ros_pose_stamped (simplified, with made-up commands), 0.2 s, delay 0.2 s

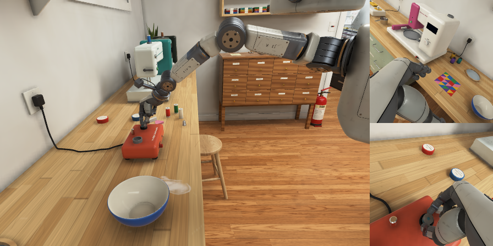R 373 -700 85, 31 -6 -95, -18 -98 0, 8, tips 15 29 124, 16 61 124, 7 44 70, -9 40 61, -21 39 56. L 445 79 376, 21 -79 -57, -97 -26 1, 96, tips 15 12 123, 21 -106 124, 4 -106 125, -13 -107 122, -28 -104 102. Camera 788 16 445, -61 -68 -42, -73 68 -4
right_pose: {position: {x: 0.3731, y: -0.7000, z: 0.0847}, orientation: {x: 0.983, y: -0.091, z: 0.159, w: 0.014}}
right_gripper: {position: 0.0083}
right_thumb: {thumb_x: 0.0151, thumb_y: 0.0293, thumb_z: 0.1238}
right_index: {index_x: 0.0160, index_y: 0.0614, index_z: 0.1243}
right_middle: {middle_x: 0.0065, middle_y: 0.0437, middle_z: 0.0698}
right_ring: {ring_x: -0.0094, ring_y: 0.0404, ring_z: 0.0612}
right_little: {little_x: -0.0208, little_y: 0.0389, little_z: 0.0558}
left_pose: {position: {x: 0.4453, y: 0.0790, z: 0.3763}, orientation: {x: 0.704, y: -0.539, z: 0.366, w: 0.284}}
left_gripper: {position: 0.0960}
left_thumb: {thumb_x: 0.0150, thumb_y: 0.0120, thumb_z: 0.1231}
left_index: {index_x: 0.0211, index_y: -0.1056, index_z: 0.1242}
left_middle: {middle_x: 0.0040, middle_y: -0.1062, middle_z: 0.1253}
left_ring: {ring_x: -0.0126, ring_y: -0.1069, ring_z: 0.1215}
left_little: {little_x: -0.0282, little_y: -0.1044, little_z: 0.1022}

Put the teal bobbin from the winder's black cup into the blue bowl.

right_pose: {position: {x: 0.3730, y: -0.7001, z: 0.0880}, orientation: {x: 0.983, y: -0.091, z: 0.159, w: 0.014}}
right_gripper: {position: 0.0043}
right_thumb: {thumb_x: 0.0161, thumb_y: 0.0322, thumb_z: 0.1228}
right_index: {index_x: 0.0160, index_y: 0.0584, index_z: 0.1243}
right_middle: {middle_x: 0.0065, middle_y: 0.0437, middle_z: 0.0674}
right_ring: {ring_x: -0.0104, ring_y: 0.0416, ring_z: 0.0598}
right_little: {little_x: -0.0208, little_y: 0.0399, little_z: 0.0547}
left_pose: {position: {x: 0.4453, y: 0.0791, z: 0.3763}, orientation: {x: 0.704, y: -0.539, z: 0.366, w: 0.284}}
